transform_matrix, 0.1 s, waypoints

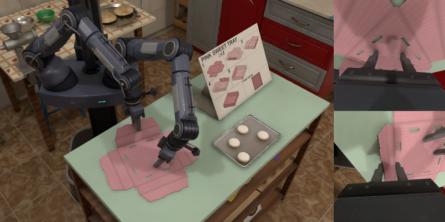R 405 221 68, 12 5 -99, 93 35 13, 33. L 543 306 18, -18 -41 -89, 91 -41 0, 60. Base. Camera 1361 259 1064, -72 7 -69, 8 100 1
right matrix: -0.354 0.928 0.119 0.405 0.935 0.351 0.047 0.221 0.002 0.128 -0.992 0.068; gripper: 0.033
left matrix: 0.367 0.912 -0.185 0.543 0.812 -0.411 -0.414 0.306 -0.454 0.002 -0.891 0.018; gripper: 0.060
base: 0.000 0.000 0.000

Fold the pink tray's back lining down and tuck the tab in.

right matrix: -0.352 0.927 0.128 0.408 0.936 0.349 0.047 0.222 -0.002 0.137 -0.991 0.067; gripper: 0.003
left matrix: 0.366 0.911 -0.189 0.540 0.815 -0.412 -0.408 0.305 -0.449 -0.004 -0.893 0.010
